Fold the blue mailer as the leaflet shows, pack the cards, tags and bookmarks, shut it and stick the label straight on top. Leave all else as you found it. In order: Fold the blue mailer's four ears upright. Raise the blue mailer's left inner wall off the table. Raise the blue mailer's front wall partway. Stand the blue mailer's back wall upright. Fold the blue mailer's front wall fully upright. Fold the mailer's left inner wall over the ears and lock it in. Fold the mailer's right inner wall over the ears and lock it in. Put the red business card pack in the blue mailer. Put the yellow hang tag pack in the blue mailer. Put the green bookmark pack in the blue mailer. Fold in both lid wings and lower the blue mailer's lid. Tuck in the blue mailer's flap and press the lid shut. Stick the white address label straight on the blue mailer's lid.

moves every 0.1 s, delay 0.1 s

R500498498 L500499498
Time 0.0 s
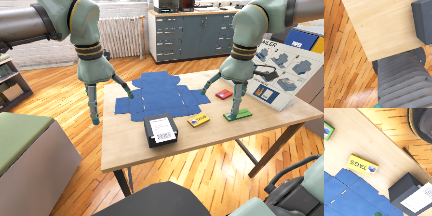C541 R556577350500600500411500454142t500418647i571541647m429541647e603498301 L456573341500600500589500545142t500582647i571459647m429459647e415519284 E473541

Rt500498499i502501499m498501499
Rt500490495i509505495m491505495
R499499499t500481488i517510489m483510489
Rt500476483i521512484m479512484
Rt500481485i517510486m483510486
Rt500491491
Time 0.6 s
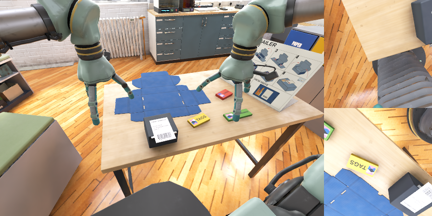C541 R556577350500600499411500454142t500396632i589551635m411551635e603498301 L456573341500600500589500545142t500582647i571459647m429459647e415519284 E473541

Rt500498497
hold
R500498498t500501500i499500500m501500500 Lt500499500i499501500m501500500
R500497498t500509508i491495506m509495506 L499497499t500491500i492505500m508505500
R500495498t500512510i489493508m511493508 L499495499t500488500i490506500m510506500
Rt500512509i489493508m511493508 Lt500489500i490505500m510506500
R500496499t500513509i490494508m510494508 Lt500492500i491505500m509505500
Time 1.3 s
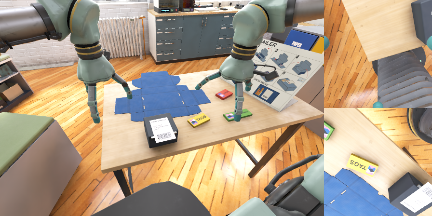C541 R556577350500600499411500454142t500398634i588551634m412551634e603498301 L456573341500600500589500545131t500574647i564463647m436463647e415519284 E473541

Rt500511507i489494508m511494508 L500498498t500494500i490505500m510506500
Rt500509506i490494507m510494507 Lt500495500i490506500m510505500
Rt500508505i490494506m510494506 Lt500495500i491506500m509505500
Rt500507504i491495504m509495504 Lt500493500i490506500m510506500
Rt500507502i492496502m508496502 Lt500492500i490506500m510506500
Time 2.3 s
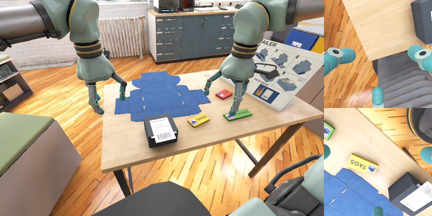C541 R556576350500600499411500454121t500427647i558533647m442533647e603498301 L456572341500600500589500545070t500550647i534480647m465480647e415518283 E473541

Rt500508500i490494500m510494500 Lt500488500i495503500m506504500
Rt500508500i490494500m510494500 Lt500487500i495503500m505503500
Rt500509500i490494500m510494500 Lt500487500i496502500m504502500
Rt500509500i490494500m510494500 Lt500496499i494503498m506503498
Rt500509500i490494500m510494500 Lt500497500i498501500m502501500
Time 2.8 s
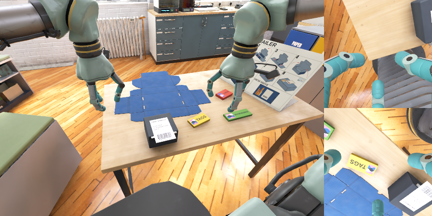C541 R556576350500600499411500454090t500441647i543525647m457525647e603498300 L456572341500600500589500545041t500532647i524486647m476486647e415518283 E473541

Rt500509500i490494500m510494500 Lt500494498i493504497m507504497 B505495494
Rt500509500i489494500m511494500 Lt500484495i483510492m517510492 B515487482
Rt500511500i489494500m511494500 Lt500499500i499500500m500501500 B526476468
Rt500512500i494497500m506497500 Lt500503502i507496503m493496503 B534467457
Rt500512500i495497500m505497500 B540461450
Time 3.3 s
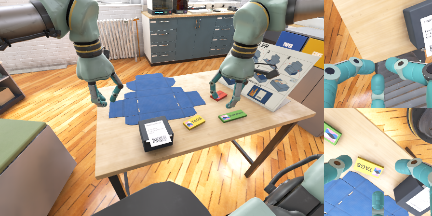C540 R556575351500600500411500454053t500458647i526515647m474515647e606498305 L456571342500600501589499545020t500522645i513492644m486492644e418519291 E473541

Rt500513500i497498500m503498500 B543458447
Rt500503499i496498499m504498499 B543459447
Rt500510497i485491494m515491494 B539463451
Rt500503500i499499500m501499500 B532469459
Rt500511497i490494495m510494495 B523478471
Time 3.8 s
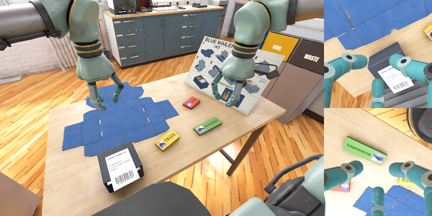C541 R556576349500600499411499454027t500473645i516509644m484509644e605497299 L456572340500600499589501545034t500526647i521488647m479488647e416518285 E473541

Rt500501501i507504502m493504502 B512489485
Rt500499501
hold
hold
Ri501501501m499501501 L501501501
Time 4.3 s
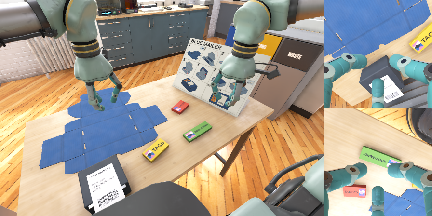C541 R555575349500600500411500454033t500475646i521512646m479512646e603497300 L455571340500600500589500545034t500526647i521488647m479488647e414518283 E473541

hold
hold
hold
hold
hold
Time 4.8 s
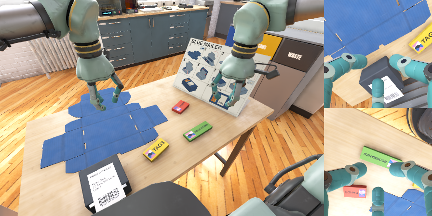C541 R556576350500600499411500454035t500475646i522513647m478513647e603497300 L456572341500600500589500545034t500526647i521488647m479488647e415518283 E473541

hold
hold
L500499499
E511501
E536505
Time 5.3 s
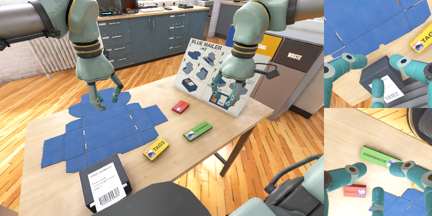C541 R556576350500600499411500454035t500475646i522513647m478513647e603498300 L456572341500600500589500545034t500526647i521488647m479488647e415518283 E473541

E567509
E590513
E592513
E572510
hold
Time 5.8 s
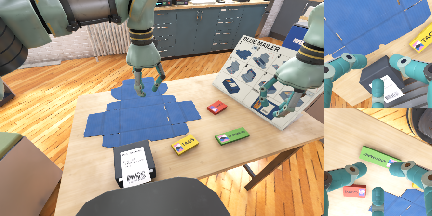C543 R591575326500600500401500485035t500475646i522513647m478513647e620497265 L494571350500600500599500515034t500526647i521488647m479488647e437517308 E492543

hold
hold
hold
hold
hold
hold
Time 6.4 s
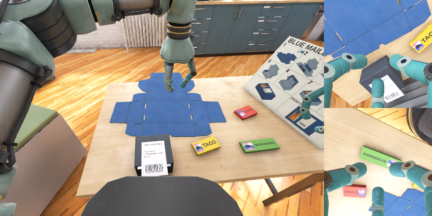C544 R605574312500600500400500500035t500475646i522513647m478513647e624496247 L511570350500600500600500500034t500526647i521488647m479488647e449517317 E500544

hold
R500498498
R502498497501500501500
R504499496502499501500
R506499495502499502500
R508500493503498503500
R510500492503498503500e509509486
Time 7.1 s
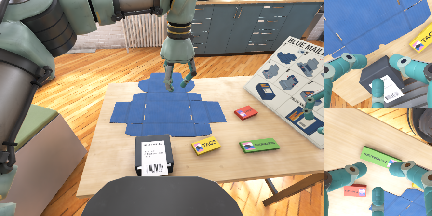C544 R606574312498600501400498499035t500475646i522513647m478513647e626498245 L511570350500600500600500500034t500526647i521488647m479488647e449517317 E500544

R511501491504497504500e510511484
R511503491505496505500e511513482
R511505490506495506500
R510507490506494506500
R510508490506493506500
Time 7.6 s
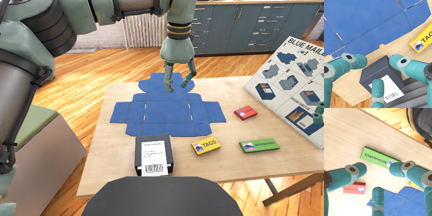C544 R611576308490599508401491493035t500475646i522513647m478513647e630503236 L511570350500600500600500500034t500526647i521488647m479488647e449517317 E500544

R507511491507492507500
R505513493508491508500
R501515495509489508500e517537484
R497517498509488508500e517541488
R493518500510486508500e517545491
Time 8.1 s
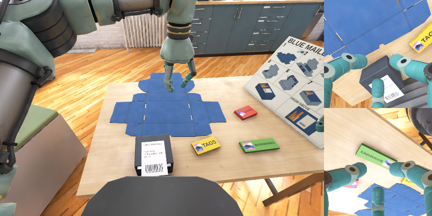C544 R614582306477596517404481478035t500475646i522513647m478513647e637515227 L511570350500600500600500500034t500526647i521488647m479488647e449517317 E500544

R488519503511484508500e515544496
R483518507512482508500e514545500
R478518510512480507500e512544508
R473516513513479507500e511545512
R469514515513477506500e509542518
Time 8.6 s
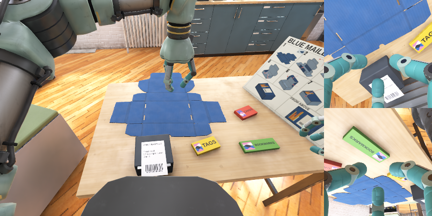C544 R607590309460588525416476451035t500475646i522513647m478513647e643533225 L511570350500600500600500500034t500526647i521488647m479488647e448517317 E500544

R465511518514476505500e507539525
R462509519515475503500e505534529
R460505520516475502500e504529532
R458502520516474501500e501525535
R457499519516474500500e499521538
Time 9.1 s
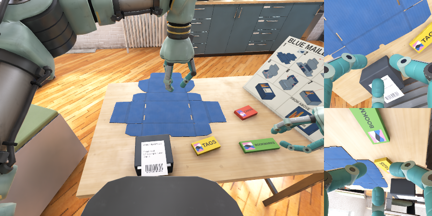C544 R590595318445579525444487418035t500475646i522513647m478513647e646551237 L511570350500600500600500500034t500526647i521488647m479488647e448517317 E500544

R457496518516474498500e497515540 Le503502501
R458493517516474497500e495508540 Le503502501
R459491515516474495500e495502540
R461490514516474494500e492496540 Le502501500
R464489512516476494500e492491537 Le502501500
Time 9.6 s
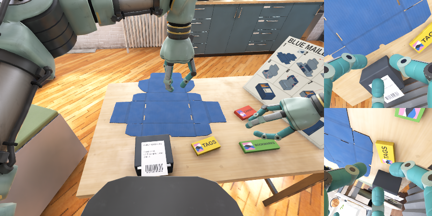C544 R574593325439577521476508403035t500475646i522513647m478513647e645555250 L511570350500600500600500500034t500526647i521488647m479488647e448517317 E500544

R467489510515477493500e490487534
R470488508514478493500e491485530
R474489506513480492500e490483528
R477489505513481492500e489482526
R480490504512483492500e490482522
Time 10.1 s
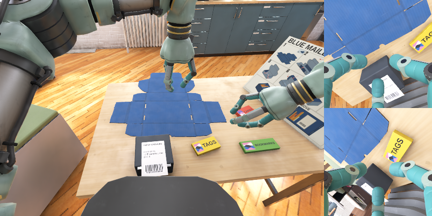C544 R560589329442579517514531406035t500475646i522513647m478513647e640548266 L511570350500600500600500500034t500526647i521488647m479488647e449517317 E500544

R483490504511485492500e490480519
R486491503509487492500e491480516
R489491502508488493500e491482514
R491492502507490494500e492483511
R493493501506492495500
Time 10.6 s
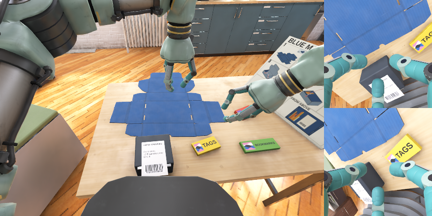C544 R555586331447583517534540415035t500475646i522513647m478513647e637541271 L511570350500600500600500500034t500526647i521488647m479488647e449517317 E500544

R494495501505494496500
R496496500503495496500
R497497500
R498497499501498499500
hold
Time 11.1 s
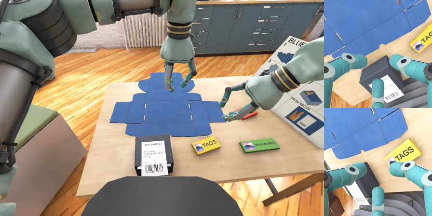C544 R553584331450585517544542420035t500475646i522513647m478513647e635537274 L511570350500600500600500500034t500526647i521488647m479488647e449517317 E500544

hold
R499499499
hold
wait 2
R499504518e492497514 L485508511500493496500
R499509538e485496526 L472517523499486492500
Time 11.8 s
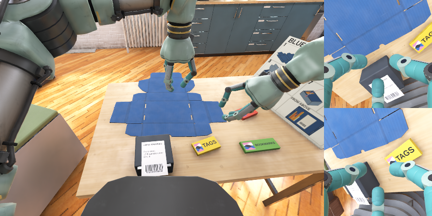C544 R553584331449585517544542421035t500475646i522513647m478513647e635537275 L511570350500600500600500500034t500526647i521488647m479488647e448517317 E500544

R498514554 L461525533499481489500
R496516558500500499500 L458528536499480488500
R497516558 L459527535499479488500
R499514557 L460526533499479488500
R499514557 L460525533499479489500
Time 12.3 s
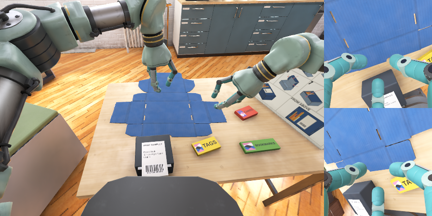C544 R553590352450585517544542420035t500475646i522513647m478513647e627537287 L498580362514599500596486525034t500526647i521488647m479488647e433528320 E500544

R499515557 L459526534499479489500
R498516557 L459527534500479488500
R498518555 L459527534500479488500
R498525552 L460528533500480488500
R498533546 L462529532499480488500
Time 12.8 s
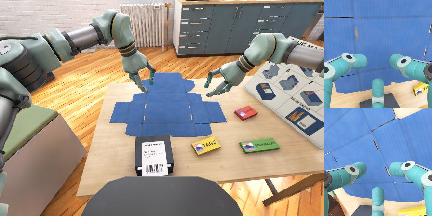C544 R553598377450585517544542421035t500475646i522513647m478513647e613542303 L481592377530595506580471553034t500526647i521488647m479488647e418542319 E500544

R499541540 L465534529498480488500
R499543533 L468538526496480488500
R500532521 L471543523495481487500
L475543520495482487500
R500503501 L483531513497487491500
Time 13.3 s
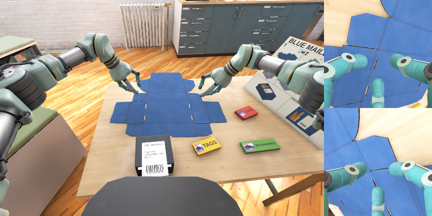C545 R552615394450585517544542421035t500475646i522513647m478513647e596554315 L466609391546588513552462576034t500526647i521488647m479488647e412560317 E500544

L492515505
L498503500
hold
hold
hold
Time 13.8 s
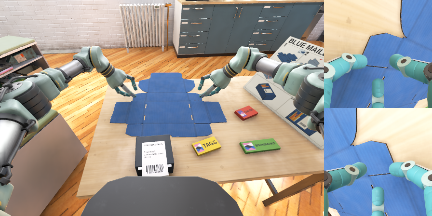C544 R552615395450585517544542421035t500475646i522513647m478513647e596555315 L463615394550585516543460581034t500526647i521487647m479488647e412563317 E500544

hold
hold
L502498497
hold
L501498498
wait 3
R499505499 L501504498
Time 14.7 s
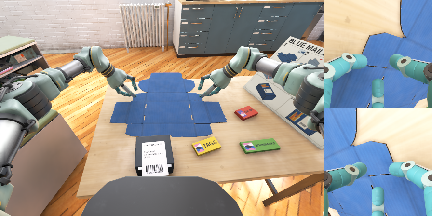C545 R552615395450585517544542421035t500475646i522513647m478513647e596554315 L463615394550585515543460581034t500526647i521487647m479488647e412563317 E500544

R498511499 L501511499
R497516499 L502516499
R497516499 L502516500
R497511498 L501510499
R498504498
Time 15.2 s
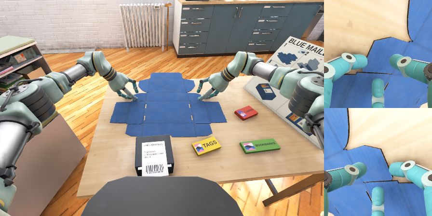C545 R552621395450585517544542421034t500475646i521512646m478513647e595557316 L464620395550585515543460581034t500526647i521488646m479488647e413566318 E500544

L500502498i502499501
Ri502502501
Li503497501
Ri503503501
R498501498 L502501498i504497502
R495499498i503503502 L504499498i505496502
R493499498i504504502 L507499498
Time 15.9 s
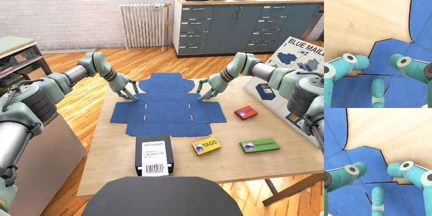C544 R552621395450585518544542421034t500475646i521511645m478513647e595558316 L464621395549585516543460581033t500526647i520489645m479488647e414566318 E500544

R490499498 L509499498i505496502
R492499498i503503502 L508499498
R494497498500500500500i503503502 L506498498i504497502
R494497497 L502497496
R491497494 L498498494
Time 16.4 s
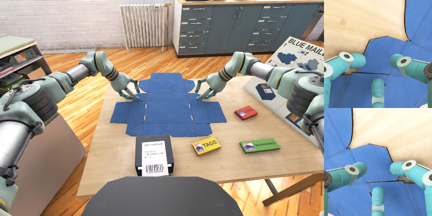C544 R549620395450585518544542421036t500475646i524514647m478513647e594557317 L466620395549586516543460581036t500526647i524486647m479488647e415566319 E500544

R487498490i499500500 L491499490i500499501
R482499486 L485499486i499499501
R480499484i496500500 L483499484i498500501
R481499485i495500499 L485499486i497500500
R486496489i494499499 L490496490
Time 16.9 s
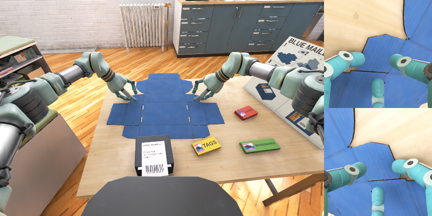C544 R545619392451585518544542421038t500475646i527514648m478513647e596556315 L462619391549586516543460581037t500526647i525486648m479488647e408566315 E500544

R491491494 L495491494i496500499
R494485497i493497498 L501484497
R494479497i493496498e494487503 L505479498i495502499
R491477497i492495497 L509477498i494503498
R487476497 L512476498i493504498
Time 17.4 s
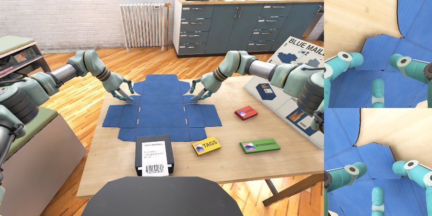C545 R541616390451585518544542421038t500475646i525516648m478513647e598553314 L460616389549586516543461581038t500526647i526484648m479488647e404564314 E500544

R493482498i491494497 L506482498i492505497
R506493498i491494497 L493492499i491506497
R515501498 L485500499i491506497
Ri498499499 L486502499i497502499
R507499498i504502501 Li502499500
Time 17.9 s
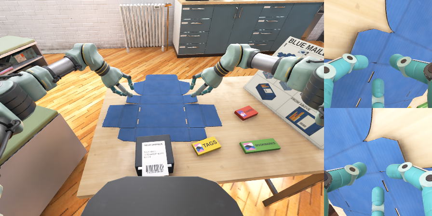C544 R542611390451585518544542421032t500475646i517510645m478513647e598549314 L459611389549586515543461581032t500526647i519489646m479488647e404561314 E500544

R502498498 Li504498501
Ri504502502
hold
hold
hold
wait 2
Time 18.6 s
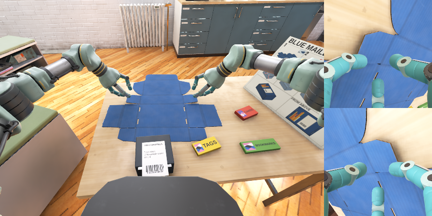C544 R543611389450585518544542421035t500475646i522513647m478513647e599550314 L458611389550585515543460581034t500526647i522488646m479488647e403561313 E500544

hold
R514500484 L487500484
R528502469 L474502468
R539503456 L462503456
R539503453 L461503452
R539504454 L462504453
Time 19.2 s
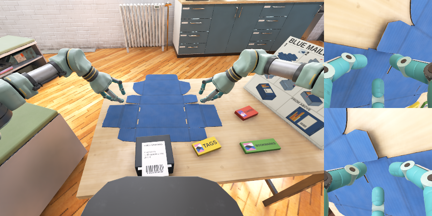C545 R553612380450585518544542421035t500475646i522513647m478513647e609549307 L449612379550585516543460581034t500526647i522488646m479488647e393562307 E500544

R536506458 L465506457
R526511469 L475511468
R514516480 L486516480
R505519490 L496518491
R501518496 L499518496
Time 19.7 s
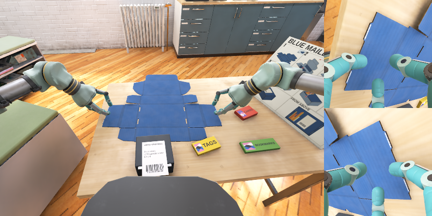C544 R564617366450585518544542421035t500475646i522513647m478513647e624551294 L438617365550585516543460581034t500526647i522488646m479488647e378564293 E500544

R497511499 L503511499
R494505499 L506505498
R492500499 L509500499
R491500499i501501500 L509500499
hold
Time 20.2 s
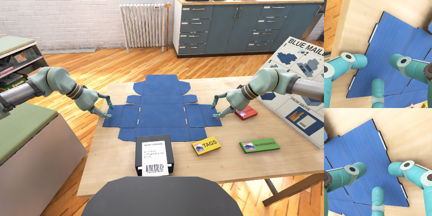C544 R563620366451585518544542421035t500475646i522512647m478513647e624553294 L439620365549585516543460581035t500526647i523487646m479488647e378567293 E500544

R494501499 L506501499
R495500499 L505500499
R496497499i497499500 L505498499i497501500
R496492499 L504493499i496502500
R497487499i496498500 L504487499i495503500
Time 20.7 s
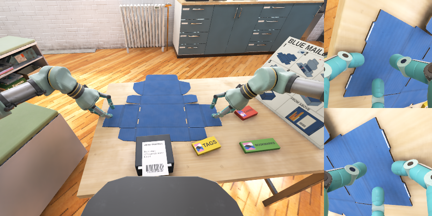C544 R562620366451585518544542420038t500475646i525515647m478513647e623552295 L440620365549586516543461581037t500526647i526485647m479488647e378566293 E500544

R496481499i494497499 L505482499i493504499
R494477498i493496498 L506478499
R491477498i491495498 L508477498i491505498
R488479498i490494497 L511479499i489506497
R487482499i489493497 L513482499i488507496
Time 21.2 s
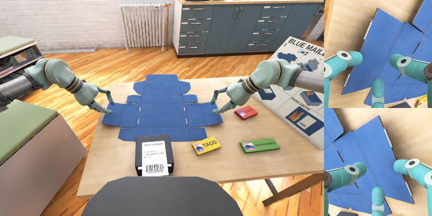C544 R561612366451585518544542421040t500475646i528516648m478513647e623548294 L441612365549586516543461581039t500526647i528484649m479488647e378562294 E500544

R489487499i487492496 L511487499i487508496
R502496499i486492496 L498496499i486508495
R514505499i486492495 L486505499i486508495
R516507498i489493496 L484507499
R510504498 L490504498
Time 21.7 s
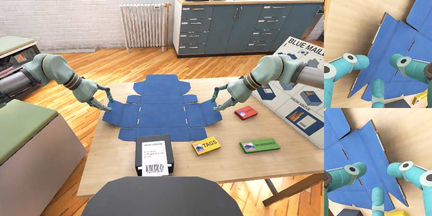C544 R562610366451585518544542421031t500474646i517510645m478513647e624548294 L440610365549586515543461581031t500526647i517490645m479488647e378561294 E500544

Ri504502501 Li504498502
Ri507505503 Li508496503
Ri507505503 Li508496503
hold
hold
